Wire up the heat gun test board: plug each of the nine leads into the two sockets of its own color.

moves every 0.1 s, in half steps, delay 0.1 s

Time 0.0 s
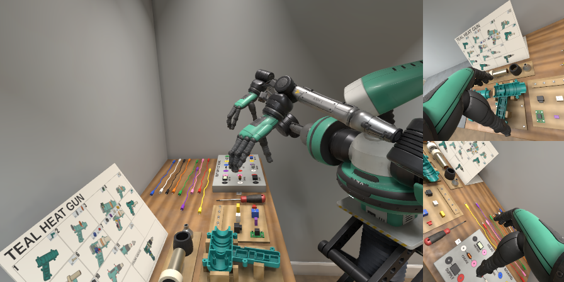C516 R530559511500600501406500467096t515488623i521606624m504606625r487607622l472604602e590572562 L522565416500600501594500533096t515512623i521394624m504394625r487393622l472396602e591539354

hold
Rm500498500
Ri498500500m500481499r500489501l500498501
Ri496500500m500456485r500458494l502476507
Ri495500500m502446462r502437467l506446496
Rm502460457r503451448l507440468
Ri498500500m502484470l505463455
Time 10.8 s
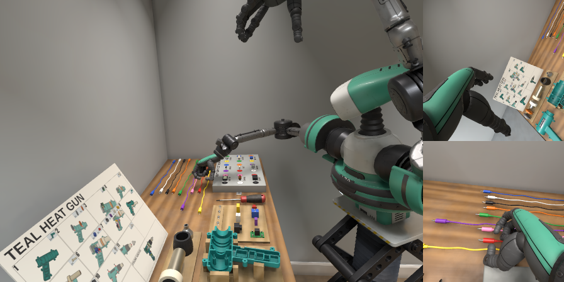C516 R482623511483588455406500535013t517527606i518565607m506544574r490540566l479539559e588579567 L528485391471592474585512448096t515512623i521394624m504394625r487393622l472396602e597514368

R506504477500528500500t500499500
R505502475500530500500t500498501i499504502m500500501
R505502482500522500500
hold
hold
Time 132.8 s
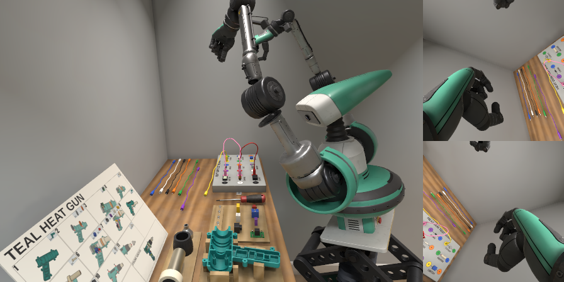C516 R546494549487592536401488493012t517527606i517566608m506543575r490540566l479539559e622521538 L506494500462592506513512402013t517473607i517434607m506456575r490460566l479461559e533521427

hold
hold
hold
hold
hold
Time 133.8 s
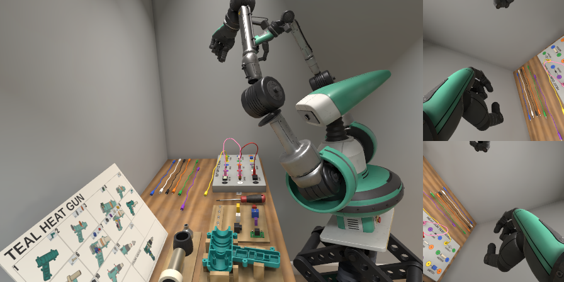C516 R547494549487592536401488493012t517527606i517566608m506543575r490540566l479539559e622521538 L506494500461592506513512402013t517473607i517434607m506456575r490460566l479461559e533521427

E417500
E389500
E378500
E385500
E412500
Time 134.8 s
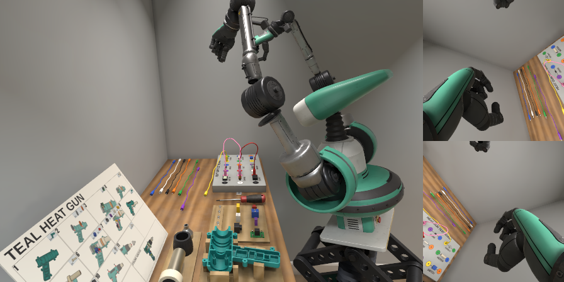C516 R547494549487592536401488493012t517527606i517566608m506543575r490540566l479539559e622521538 L506494500461592506513512402013t517473607i517434607m506456575r490460566l479461559e533521427

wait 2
R490540492493504498500
R480582483485508498500
R471606480480510496500
R467602476479510498500e513540553
R460596468479510498500e505534538
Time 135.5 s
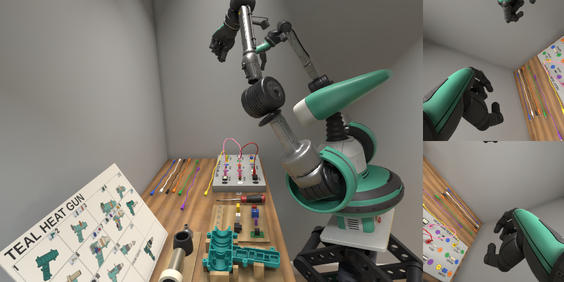C516 R543507546489595529401489499012t517527606i517566608m506543575r490540566l479539559e625527548 L506494500461592506513512402013t517473607i517434607m506456575r490460566l479461559e533521427

R458592463479510498500e496530531
R455592460480510499500e489530526
R454590461480510499500e485528522
R451590461480512499500e481528518
R449586459480512499500e480524513
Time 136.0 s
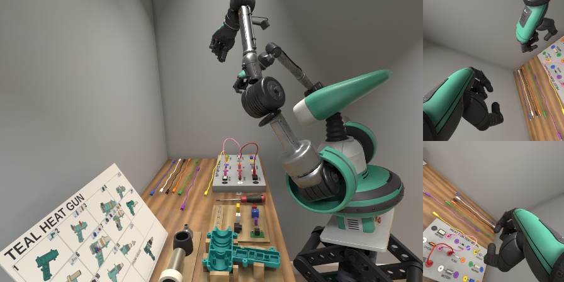C516 R531534536493599511401492511012t517527606i517566608m506543575r490540566l479539559e623537557 L506494500461592506513512402013t517473607i517434607m506456575r490460566l479461559e533521427

R450588457482510501500
R450584457480510502500
R448586458480510502500
R448586458480510502500
R448588458481510503500e469522501
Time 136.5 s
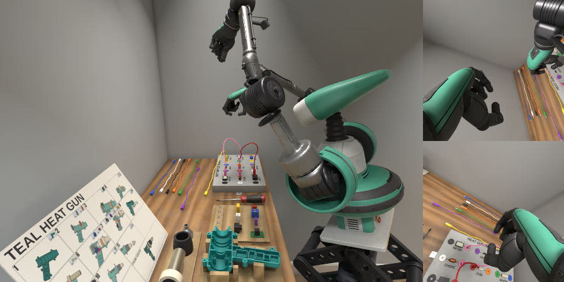C516 R518557524493600494402494521012t517527606i517566608m506543575r490540566l479539559e615544559 L506494500461592506513512402013t517473607i517434607m506456575r490460566l479461559e533521427

R449588459481512503500
R451586458481512503500
R452588460481512503500
R454592461481510503500e466532498
R455592463483510505500e468532497
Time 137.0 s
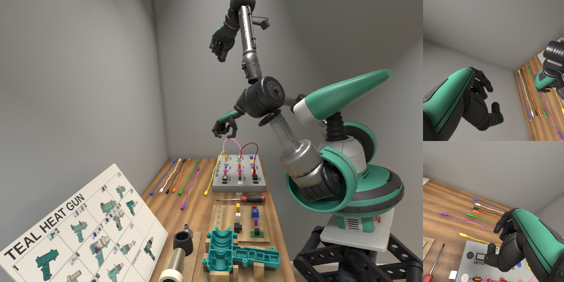C516 R507577514490598480405496531012t517528606i517566608m506543575r490540566l479539559e608549559 L506494500461592506513512402013t517473607i517434607m506456575r490460566l479461559e533521427

R458594465483512505500e466534496
R459596467481512506500e466538496
R465600470481512506500
R467602473483512505500
R473604479484512506500
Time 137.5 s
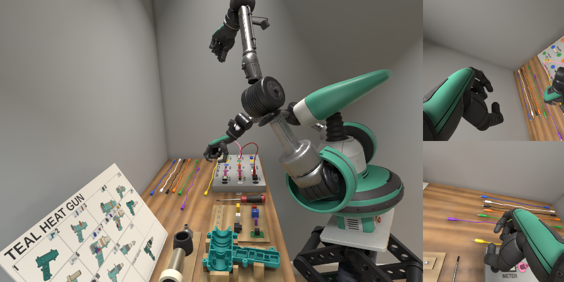C516 R495605503483592465409499541012t517527606i517566608m506543575r490540566l479539559e597561558 L506494500461592506513512402013t517473607i517434607m506456575r490460566l479461559e533521427

R478600482484510506500
R489566491488506505500e490532501
Re497508500
R500498500
hold
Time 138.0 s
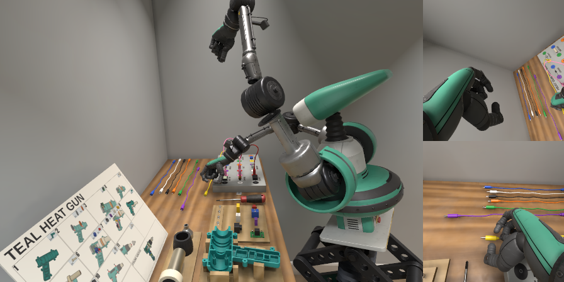C516 R491621500478588457411500546012t517527606i517566608m506543575r490540566l479539559e595569558 L506494500461592506513512402013t517473607i517434607m506456575r490460566l479461559e533521427

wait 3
R500498500
hold
hold
R478518509500496500500
R460540515500490500500
R464558514
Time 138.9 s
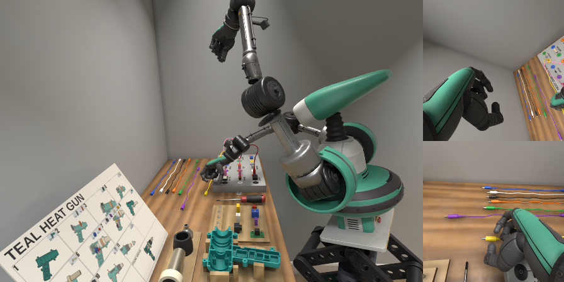C516 R490622500478588457411500545012t517527606i517566608m506543575r490540566l479539559e594570557 L506494500461592506513512402013t517473607i517434607m506456575r490460566l479461559e533521427

R480560508500496500500
R493550504
R499536501
R503522500e499504499
R504516499500500500500
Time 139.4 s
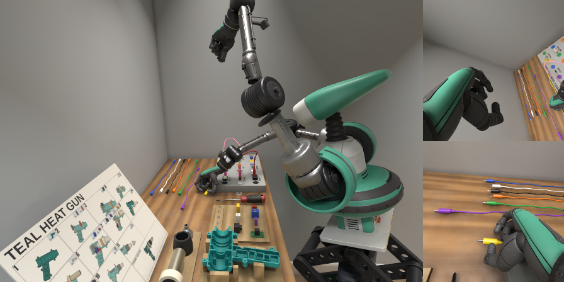C516 R484634502480588456409500541012t517527606i517566608m506543575r490540566l480540558e590577555 L506494500461592506513512402013t517473607i517434607m506456575r490460566l479461559e533521427

Rl499499503
Rl498498504
Rt500502500i500497500
R503508500t500505500i500495500l499499503
R503504500
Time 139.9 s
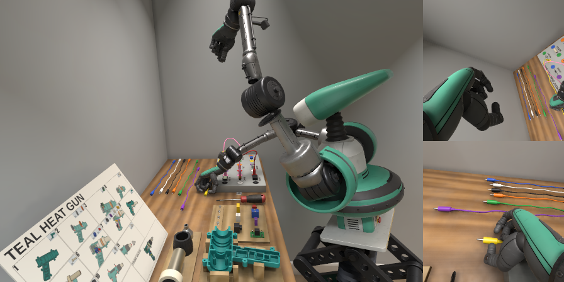C516 R484634502481589458409500540012t517528606i517566608m506543575r490540566l479540557e590576555 L506494500461592506513512402013t517473607i517434607m506456575r490460566l479461559e532521427

R503502500i501495500
Ri501495500
Rt500502500i500495500
Rt500502500i500495500
Rt500503500i500495500
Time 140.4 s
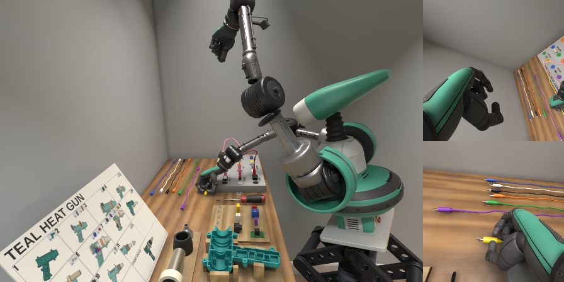C516 R484634502481588457409500541002t517533606i518557608m506543575r490540566l480540558e590576555 L506494500461592506513512402013t517473607i517434607m506456575r490460566l479461559e533521427

R503500500t500500499i500499499
R504492499t501503498i501497497m500500498r500500498l499500500
R503480500t501506497i501495496m500500497r500500497l500500498
R503468500t501507497i501493497m500500497r500500497
R501456499m500500497r500500497l500500498
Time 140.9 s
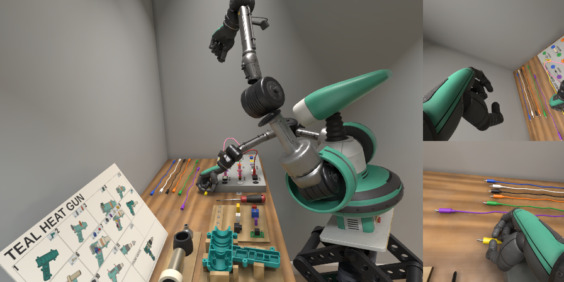C516 R484632502481588457409500541000t518536605i519554606m506543573r490540565l479540558e590576555 L506494500462592506513512402013t517473607i517434607m506456575r490460566l479461559e533521427

R501450499t500503499m500500497r500500497l500500498
R500462500t500500502i500500502m500500504r500500503l500499503
R500484500t500502502
R500496500t500503502
Rt500504500
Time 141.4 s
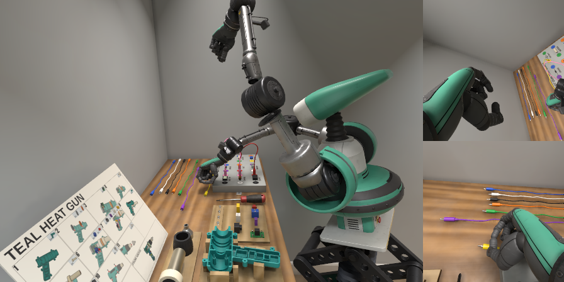C516 R485623502480588457409500541000t518539606i519552608m507543574r490540565l479539559e591572556 L506494500461592506513512402013t517473607i517434607m506456575r490460566l479461559e533521427

Rt500501499i500498499m500500499
R501490499t500499499i500499499e501488499
R500474500t500494501i499506500
R500472500t500490500i498512500m500500501
R500484500t500489501i498513500
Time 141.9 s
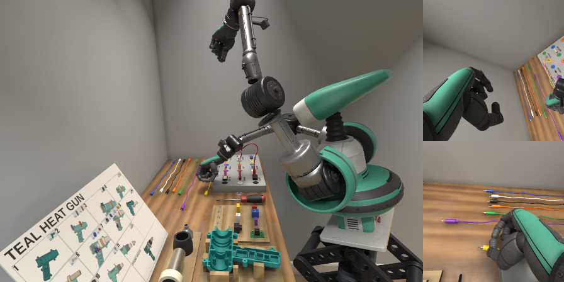C516 R485619502480588457409500541001t518535607i518558608m507543574r490540566l479539560e592570556 L506494500461592506513512402013t517473607i517434607m506456575r490460566l479461559e533521427

hold
Rt500497499
hold
Rt500500499
R501500499
hold
R501502499
hold
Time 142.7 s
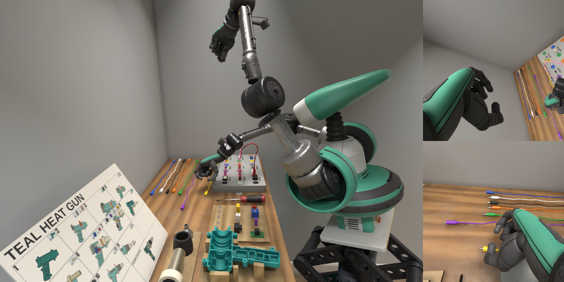C516 R485619502480588457409500541012t518528606i517566608m507543575r490540566l479539560e592570556 L506494500461592506513512402013t517473607i517434607m506456575r490460566l479461559e533521427

hold
hold
R521504481512506495500
R535510468522514488500
R530506470519512491500
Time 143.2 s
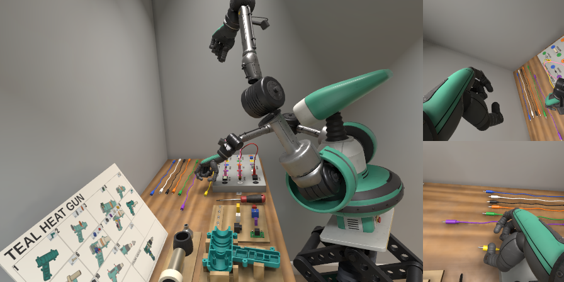C516 R487620500481590461410500544012t517528606i517566608m507543575r490540566l479539560e591567554 L506494500461592506513512402013t517473607i517434607m506456575r490460566l479461559e533521427

hold
hold
hold
hold
R501500499
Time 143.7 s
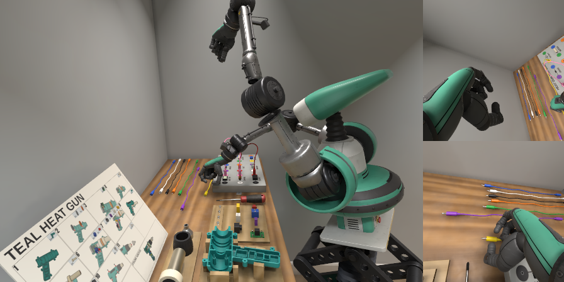C516 R490621498482593467412500547012t517528606i517566608m507543575r490540566l479539560e590566553 L506494500461592506513512402013t517473607i517434607m506456575r490460566l479461559e533521427

R491510505500498500500
R476530519
R471550524500498500500e486526494
R479562519e486528494
R488556508e490524495
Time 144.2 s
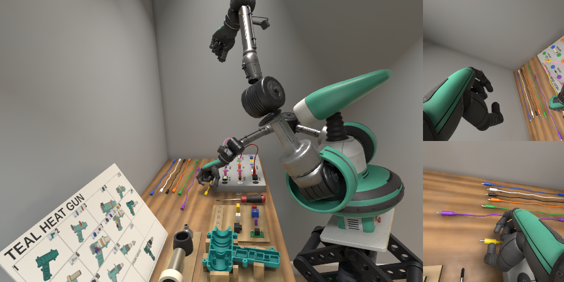C516 R485628501483593467411500546012t517528606i517566608m507543575r490540566l479539560e588570552 L506494500461592506513512402013t517473607i517434607m506456575r490460566l479461559e533521427

R496542501
R500526500
R504516499
hold
Rl499499502
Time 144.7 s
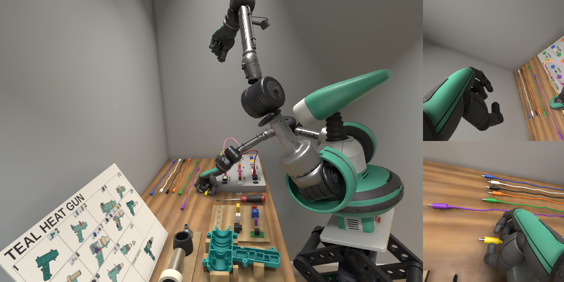C516 R484635502484593468411500545012t517528606i517566608m507543575r491540566l480540558e586573551 L506494500461592506513512402013t517473607i517434607m506456575r490460566l479461559e533521427

hold
Rt500505500i501495500
hold
Ri500495500
Ri500495500
Rt500501500i500495500
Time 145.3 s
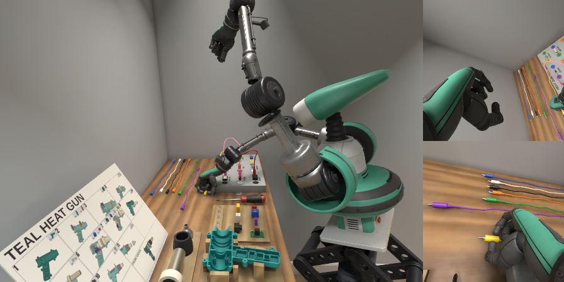C516 R484635502484593468411500545005t518532606i518561608m507543575r491540566l480540558e586573551 L506494500462592506513512402013t517473607i517434607m506456575r490460566l479461559e533521427

Rt500502500i501495500
Rt500499500i500499500l499499501
Rt500502498i500498498m500500498r500501499l499499500
Rt501505497i501495497m500500497r500500497l499500498
Rt501506497i501495497m500500497l499500498
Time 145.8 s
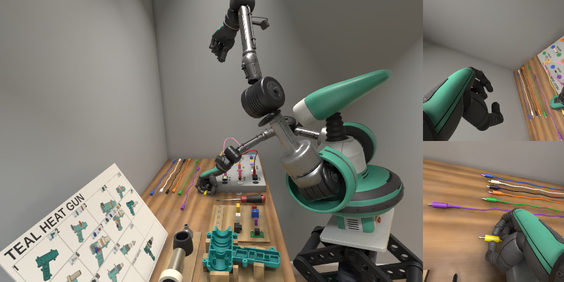C516 R484635502484593468411500545003t517533606i518558608m507543574r491540566l480540558e586573551 L506494500462592506513512402013t517473607i517434607m506456575r490460566l479461559e533521427

R506500500t500506498i501494498m500500497r499500497l499500498
R506492500t500506498m500500497r500500497l499500498
R504480502i501494498m500500497r500500497
R504470502t500507497i501493497m500500497r500500497l500500498
R503458500
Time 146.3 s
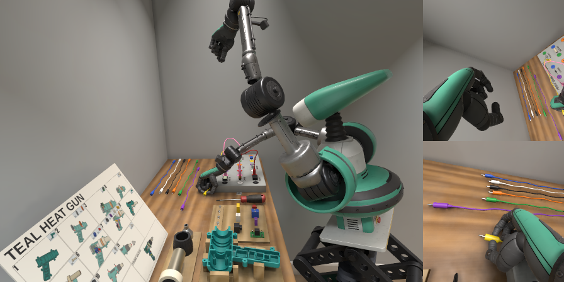C516 R484635502484593467411501545001t518534606i519556608m507543569r490540561l479541555e587573551 L505494500462592506513512402013t517473607i517434607m506456575r490460566l479461559e533521427

R501450499t500505498i501495498m500500497r500501497l500501498
R501456499t500503499i501497499m500500497l500500498
R501476499m500501498r500501499
Rm500501500r499502500l500499500
Rt500504498
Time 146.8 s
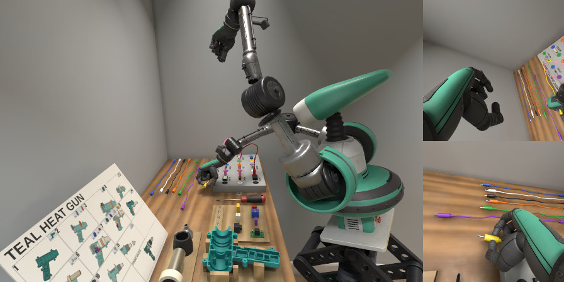C516 R485625502483593467411500546001t518534607i519556608m507544565r490541557l478542552e588569552 L506494500461592506513512402013t517473607i517434607m506456575r490460566l479461559e533521427

hold
R500498500
R495478524504498499500e506482500
R487450557510494496500m500500501r500500501l501500501
R485428581514494495500
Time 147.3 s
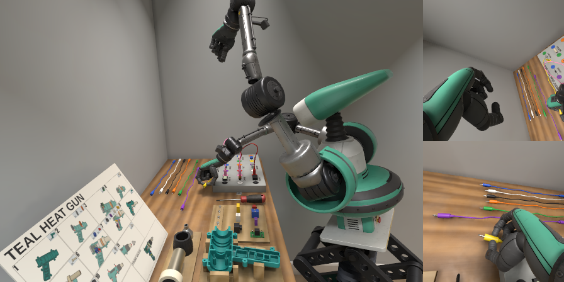C516 R484622505484594469411499545002t518534606i519556608m507544565r490542558l478541553e589566552 L506494500461592506513512402013t517473607i517434607m506456575r490460566l479461559e533521427

R489424586516492494500
R496424585517492492500
R502426585519492494500i500496498
R510426585522492494500
R519428586523490493500e518470505
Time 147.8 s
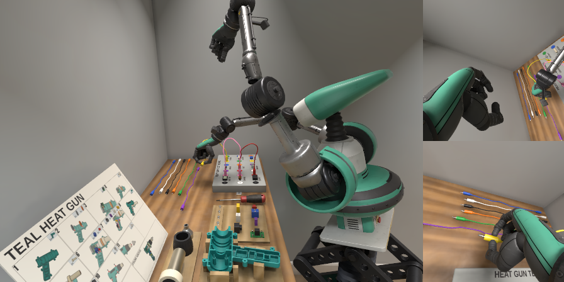C516 R482604528491598483408498539002t518534606i519556608m507544566r490542559l479541553e592561553 L506494500461592506513512402013t517473607i517434607m506456575r490460566l479461559e533521427

R529430582524490494500e527468508
R536436581527490494500e532468511
R549444580529490493500e540470517
R559446576531488493500e550470522
R572458570534488493500e564472528
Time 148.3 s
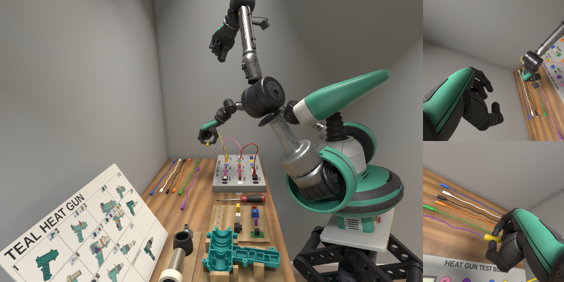C516 R490589548496600503405496531002t518534606i518556608m507544566r490542559l479541553e599554556 L506494500461592506513512402013t517473607i517434607m506456575r490460566l479461559e533521427

R582468566536488495500t501504498
R591480561536486495500m500500499
R595494554536486495500t501505497i501495497r500500499l500500499
R598510546537488496500t500506497i501494497m500500498r500500498l500500498e598500533
R599520540538488498500e601510530
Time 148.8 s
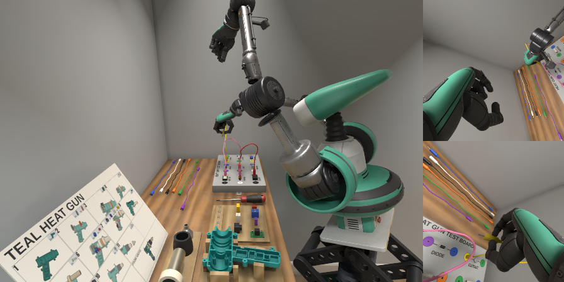C516 R514581567498593536402492516001t518534606i518556608m507544565r490542558l478541553e624550566 L506494500461592506513512402013t517473607i517434607m506456575r490460566l479461559e533521427

R599536537537488499500t500507497i501493496m500501498r500501498l500501499e602520526
R596550534537490499500
R589566530535490500500
R580580525535490500500
R566586521534490502500
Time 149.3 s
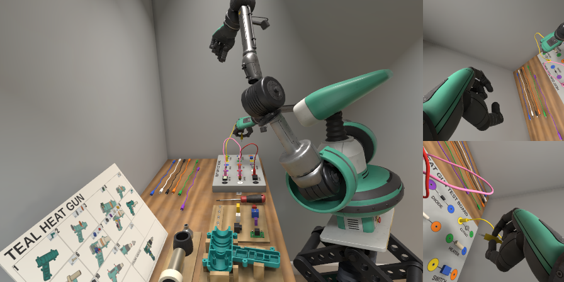C516 R538593577492576564401488503002t518534606i518556608m507545563r490543556l478542551e649560572 L506494500461592506513512402013t517473607i517434607m506456575r490460566l479461559e533521427

R549586518530492503500
R533578516524494503500
R521568514520494501500e523530501
R511544509511496501500t500504498i501495497l500500499
Rt500503499i501497498m500499501l501500500
